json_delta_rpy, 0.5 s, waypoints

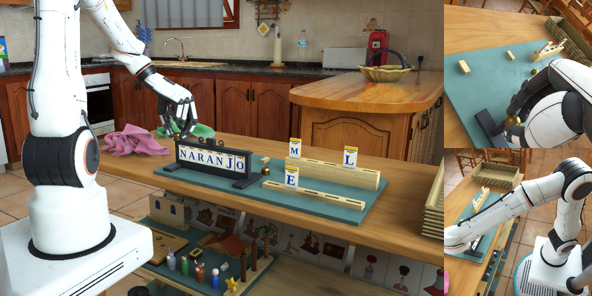R 543 122 127, 1 2 -100, 48 -88 -1, 14, tips 23 48 176, 34 83 178, 8 83 177, -14 61 79, -31 59 72. Camera -351 -651 425, 79 54 -29, 56 -83 -1

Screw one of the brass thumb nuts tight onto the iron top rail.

{"arm": {"position": {"x": 0.3, "y": -1.9, "z": 0.0}, "rotation": {"roll": -0.9, "pitch": 1.1, "yaw": -63.6}, "grip": 0.00, "thumb": {"thumb_x": -0.9, "thumb_y": 25.2, "thumb_z": -9.0}, "index": {"index_x": -3.1, "index_y": -13.6, "index_z": -4.7}, "middle": {"middle_x": 0.0, "middle_y": -10.9, "middle_z": -4.0}, "ring": {"ring_x": -0.5, "ring_y": -0.2, "ring_z": 0.1}, "little": {"little_x": 0.6, "little_y": -0.1, "little_z": 0.1}}}
